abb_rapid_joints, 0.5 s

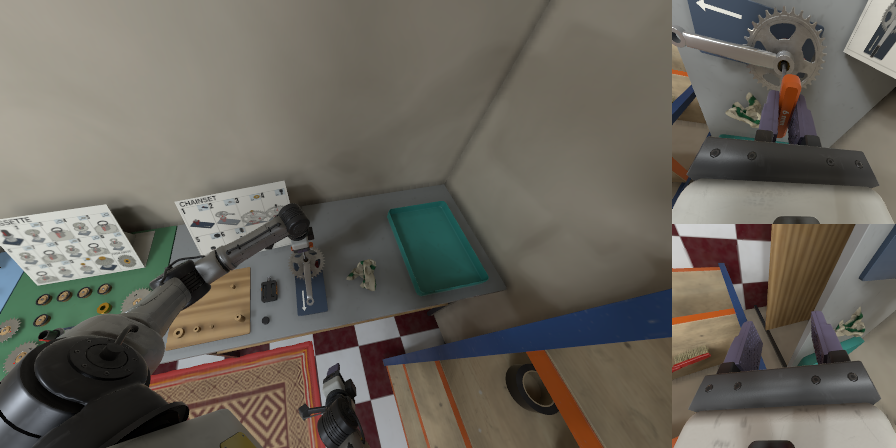R joints 1 20 -76 103 -16 -65 107, 205 18 90, 41 24 -88, 34 86 39, 60. L joints 14 38 -22 96 41 -94 -20, 453 358 216, 1 -1 -100, 65 76 -1, 15. Torso joints 633. Base. Head 35 57. Camera 217 41 949, 44 31 -84, 58 -81 0
T_ROB_R: MoveAbsJ [1.1,19.9,-76.0,102.7,-16.2,-64.8,107.3], vmax, fine, tool0;
T_ROB_R: g_MoveTo 59.6;
T_ROB_L: MoveAbsJ [13.7,38.4,-21.8,96.3,41.2,-94.0,-19.6], vmax, fine, tool0;
T_ROB_L: g_MoveTo 15.1;
Set_torso [633.4];
Set_base [0.0,0.0,0.0];
Set_head [35.5,57.3];

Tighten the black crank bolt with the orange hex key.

T_ROB_R: MoveAbsJ [1.1,20.0,-76.0,102.8,-16.2,-64.9,107.3], vmax, fine, tool0;
T_ROB_L: MoveAbsJ [20.8,46.9,-37.8,96.1,49.3,-85.9,-77.1], vmax, fine, tool0;
T_ROB_L: g_MoveTo 0.0;
Set_base [-0.1,0.0,0.0];
Set_head [35.6,57.3];
